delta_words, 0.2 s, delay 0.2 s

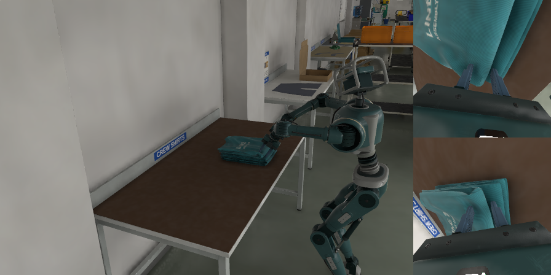R 406 948 2265, -46 86 20, 79 50 -35, 39. L 327 949 2090, -46 87 20, 79 50 -34, 39. Base. Camera 1829, -2 37 93, 100 5 0

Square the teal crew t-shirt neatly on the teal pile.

R down 2 L down 4 tipaway 0 B500500500
